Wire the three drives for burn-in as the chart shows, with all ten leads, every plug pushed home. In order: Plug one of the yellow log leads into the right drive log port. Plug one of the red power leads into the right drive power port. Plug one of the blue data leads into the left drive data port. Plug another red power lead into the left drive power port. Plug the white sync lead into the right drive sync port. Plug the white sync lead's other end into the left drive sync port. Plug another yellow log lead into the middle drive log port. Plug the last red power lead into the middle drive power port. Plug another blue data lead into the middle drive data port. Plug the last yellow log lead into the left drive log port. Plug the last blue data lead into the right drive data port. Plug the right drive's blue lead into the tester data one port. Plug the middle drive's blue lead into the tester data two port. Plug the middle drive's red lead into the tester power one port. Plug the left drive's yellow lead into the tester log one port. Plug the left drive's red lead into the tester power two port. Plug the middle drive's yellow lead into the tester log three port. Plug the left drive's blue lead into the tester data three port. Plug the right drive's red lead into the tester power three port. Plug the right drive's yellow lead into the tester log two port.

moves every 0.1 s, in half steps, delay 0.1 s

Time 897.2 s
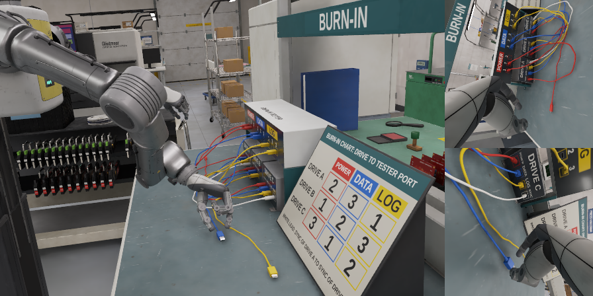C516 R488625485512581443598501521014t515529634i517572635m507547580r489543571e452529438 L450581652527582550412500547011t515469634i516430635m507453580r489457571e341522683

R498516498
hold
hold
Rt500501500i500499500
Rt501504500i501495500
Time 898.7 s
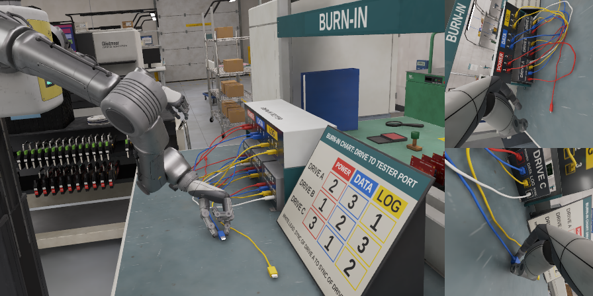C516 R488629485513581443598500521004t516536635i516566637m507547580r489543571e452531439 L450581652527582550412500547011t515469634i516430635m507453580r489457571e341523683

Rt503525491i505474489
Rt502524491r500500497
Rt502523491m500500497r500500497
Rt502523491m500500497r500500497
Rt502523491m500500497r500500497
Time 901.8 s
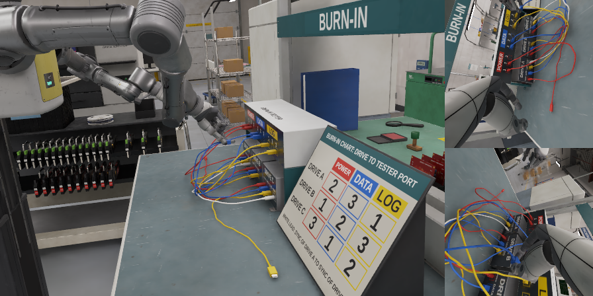C516 R496582552559581493511500599002t516538634i517564635m507549567r489547560e466494456 L450581652527582551412500547011t515469634i516430635m507453580r489457571e341523683

R566520547502468500500t503523491
R568518532502476500500t503523491
R561510521502486500500t503523491
R548504511
R535500504502498500500
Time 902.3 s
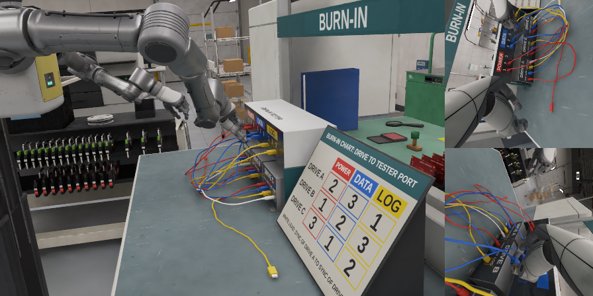C516 R512586564558581508487500599002t517538634i521564636m507549567r489547560e467499464 L450581652527582550412500547011t515469634i516430635m507453580r489457571e341523683

R518498500
Rt504517494i499482493
Rt504510497i497489496
Rt504510497
Rt504511497
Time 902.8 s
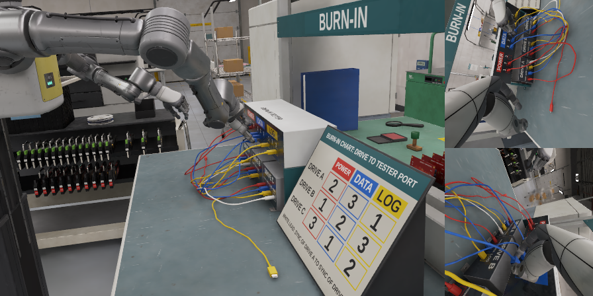C516 R517587565558581509486499599003t516538634i519564636m507549567r489547560e467501465 L450581652527582551412500547011t515469634i516430635m507453580r489457571e341522683

Rt504511497i501489497
R500498496t505511497
Rt505512497
Rt505511497
Rt505511497
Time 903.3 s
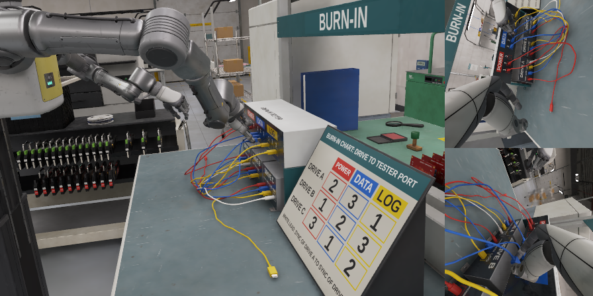C516 R517587565558581509486499599003t516538634i517565636m507549567r489547560e467501465 L450581652527582550412500547011t515469634i516430635m507453580r489457571e341523683

Rt505510497i502488496
Rt505510497
Rt505511497
Rt505511496
R502498498t505512496i502487496
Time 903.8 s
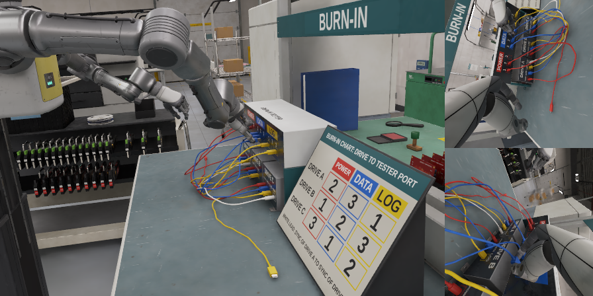C516 R517587565558581509486499599003t516538634i517565636m507549567r489547560e467501465 L450581652527582550412500547011t515469634i516430635m507453580r489457571e341523683

R508500499500498500500t505513496
R510500501t505513496
R510498501t505513496
R508498499t505512496
R508498497t505512496
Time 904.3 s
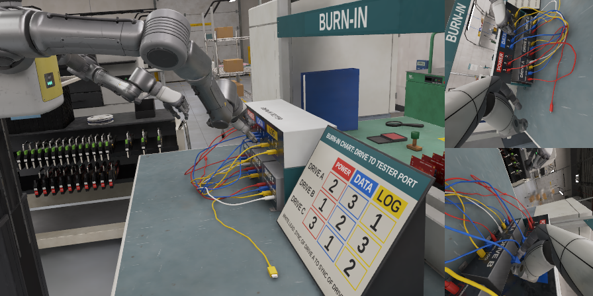C516 R520587566558581509485499599003t516538634i517565636m507549567r489547560e467502466 L450581652527582550412500547011t515469634i516430635m507453580r489457571e341523683

R508498497t505512496
R508496499t505512496
R508496499t505513496i503485495
Rt505516495i503482494
Rt505519493i503479492
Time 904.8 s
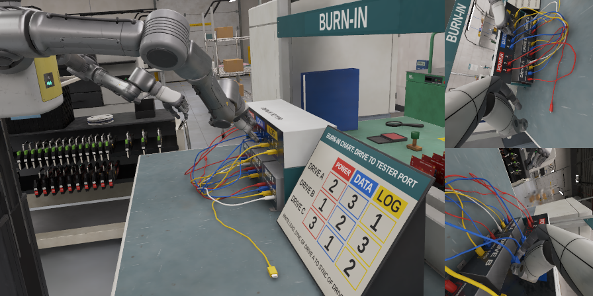C516 R521587566558581509485499599002t517538634i518565636m507549567r489547560e467502467 L450581652527582551412500547011t515469634i516430635m507453580r489457571e341523683

Rt505522492i503476490
Rt506524491i505474489
Rt506527489i505472488
R506498497t507534484i507465482
R512500497502498500500t507536482i508463480
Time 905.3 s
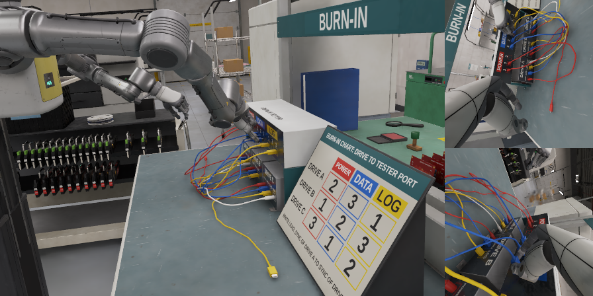C516 R521587566558581509485499599002t517539634i518564636m507549567r489547560e467502467 L450581652527582550412500547011t515469634i516430635m507453580r489457571e341523683

R514500498502496500500
R518500498
R518500498502498498500
R522500497502498498500
R522500499
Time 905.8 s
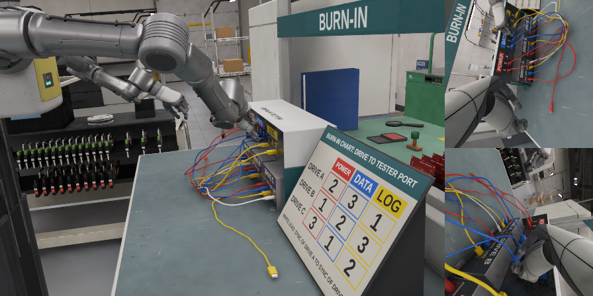C516 R522587566557581512482498598001t517540633i517564636m507549567r489547560e467504467 L450580652527582551412500547011t515469634i516430635m507453580r489457571e341523683

R518500502498504498500
R508498501496508498500t504535482i508462479
R502498500498506498500t505535482
R498498496t505535482
R493498495t505536482
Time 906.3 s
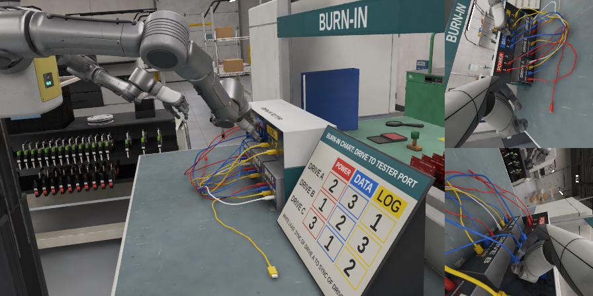C516 R523587566558581509485499599002t517539634i517564636m507549567r489547560e467502469 L450581652527582550412500547011t515469634i516430635m507453580r489457571e341523683

Rt505536482
R494496497t505536482
Rt503530487i506469485r500500499
Rt502522492i504476490m500500499
Rt503526489i505472487
R496498496t501514496i501485495m499500500
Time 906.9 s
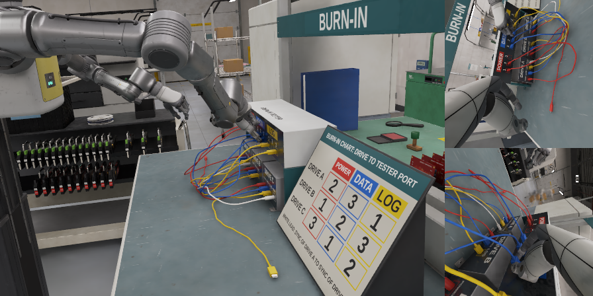C516 R523587566558581509485500599002t517538634i518564636m507549567r489547560e467502468 L450581652527582550412500547011t515469634i516430635m507453580r489457571e341522683

Rt500501500i497499500m500500501r500500501
R492490497t500499500i499500500
R483476496i500500499
R469460494t500500499i500500499
R454450489t500499499
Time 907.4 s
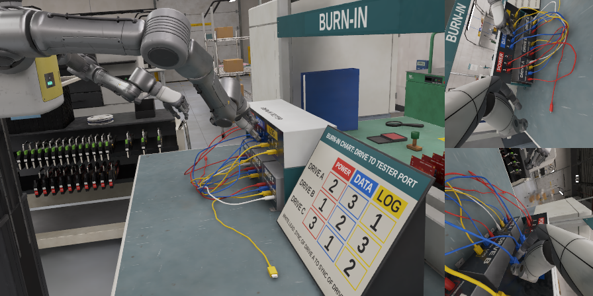C516 R522585566558581509485500599005t516537634i517566636m507549567r489547560e467500467 L450581652527582550412500547011t515469634i516430635m507453580r489457571e341522683

R452450489t499495500i499505500m500498504r500498504
R457458491m500499504r500499506e499448492
R469472494t499496501m500499508r500499506
R485484496m500500504r500499506
Rr500498505
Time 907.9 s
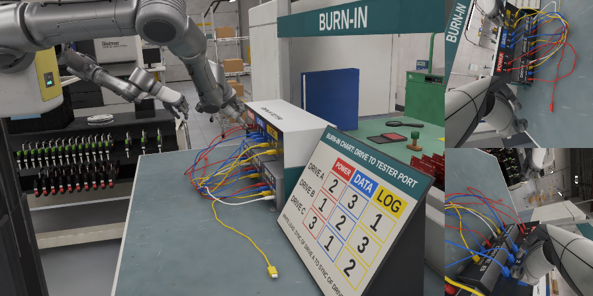C516 R511574564559581510485499599010t516533634i516570635m507547572r489545566e467488463 L450581652527582551412500547011t515469634i516430635m507453580r489457571e341522683

Rm499499504
hold
R491498491500502500500t500497500i500502500r500500501 L510502499502496500500
R477498478500506500500m500500502 L534510502502488498500
R461498460500512500500i500502500m500501502 L541518503504482496500
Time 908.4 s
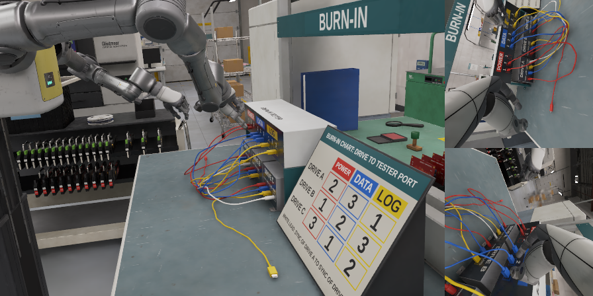C516 R511574564558581509485500599011t515531634i516571635m507546578r489543571e467487462 L451581652527582551411500547011t515469634i516430635m507453580r489457571e342524683

R447500446500516500500 L522526499505476495500
R436500435500518500500 L512534499505470493500
R429498426500522500500 L522538499505466493500
R434500419500526502500e486492449 L536548502507464493500
R444506414500528502500e484498453 L545564503507466493500
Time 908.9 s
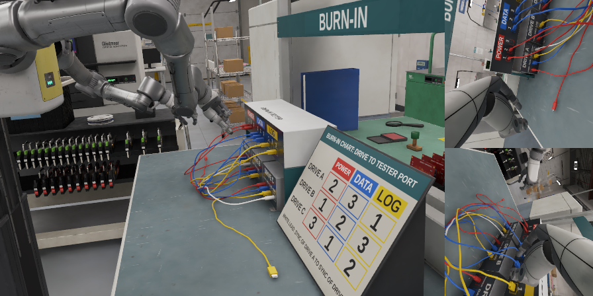C516 R497574549559581501500499600015t515529634i516573636m507547580r489544571e464485450 L459589654517579559403503525011t515469634i516430635m507453580r489457571e350543675

R457508410498530500500 L545578505507470493500
R467510407498532500500 L537586504505476495500e544564443
R485510405498534502500 L527582503505482495500e535550452
R509512406498534502500 L518570502504488496500
R524512409500536500500e479506456 L512558501502494498500
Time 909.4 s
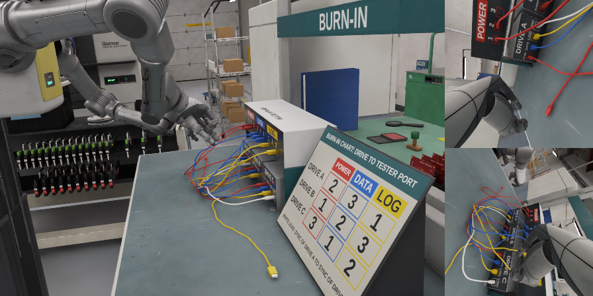C516 R487576526556582485527499596015t515529634i516573636m507547580r489544571e459486436 L469609655505576565400506500011t515469634i516430635m507453580r489457571e362562661

R526512408500536500500e479502456 L510544499502496498500
R522510409498534500500e477502458 L506526499
R518510409498534500500e477500460 L502510500
R511510418498530500500
R506508429500526500500
